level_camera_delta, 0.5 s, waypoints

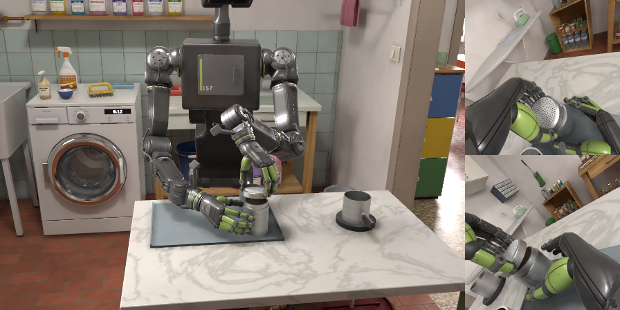R 53 615 1218, 98 19 10, 10 0 -99, 87, tips 15 -5 125, 20 96 127, 4 99 125, -12 99 122, -27 98 106. L 75 549 1227, -3 99 -15, -75 8 65, 66, tips 16 -6 125, 21 -86 126, 4 -87 125, -12 -81 121, -28 -82 109. Base. Camera 683, 1 34 94, 100 -2 0

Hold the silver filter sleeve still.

R524504502500500500469t500516500i501494498m500483500r500484500l500488504 L500500500500500500485t502463494i499521498m501513498r500503500 B500500500
